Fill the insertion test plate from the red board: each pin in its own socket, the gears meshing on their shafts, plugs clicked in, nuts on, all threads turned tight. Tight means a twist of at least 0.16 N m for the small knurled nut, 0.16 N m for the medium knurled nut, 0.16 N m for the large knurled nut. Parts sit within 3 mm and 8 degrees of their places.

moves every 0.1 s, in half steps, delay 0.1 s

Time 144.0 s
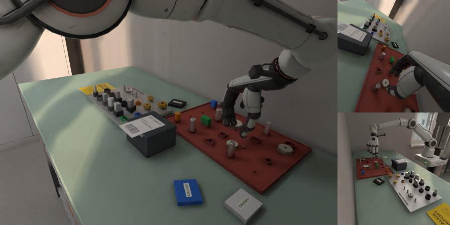C528 R555576377500600500468500595041t521535676i533598678m509597678r486557594l470556584e478495307

hold
hold
R500514498
R500530498
R500544498
R498544498
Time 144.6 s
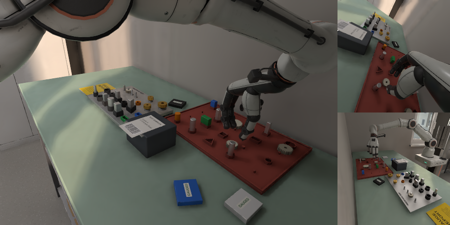C528 R555580377500600500468500595041t521535676i533598678m509597678r486557594l470556584e478496308

R498540498
R498532498
R498522500
R498512500
R498504500
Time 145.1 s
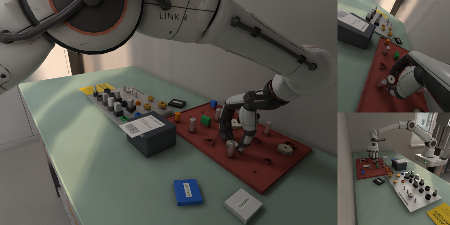C528 R555590377500600500468500595041t521535676i533598678m509597678r486557594l470556584e480499308

hold
hold
Rt500505500i500494500m500495500
hold
Rt500505500i500494500m500495500
Rt500505500i500494500m500495500
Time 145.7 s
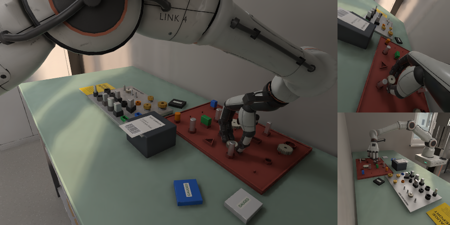C528 R555590377500600500468500595033t521538677i533592678m509592678r486557594l470556584e480499308

Rt500505500i500494500m500495500
Rt500506500i500493500m500495500
Rt500502500i500498500m500495500
Rt500504499i500497499m500499499
Rt500509498i499495499m500498499r500500499l500500499
